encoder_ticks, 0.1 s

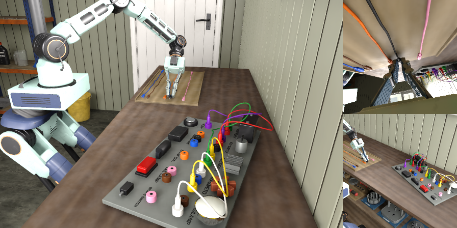R joints -51 57 -23 78 -16 78 -46, 491 156 35, -5 -72 -69, 100 -7 -1, 10. Torso joints 265. Base. Camera 600 -1015 446, -8 91 -40, 100 9 0
1464,2700,1781,2932,1863,2937,1525,10,265,0,0,2048

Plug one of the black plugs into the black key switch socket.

1475,2639,1781,2969,1865,2928,1507,0,266,0,0,2048
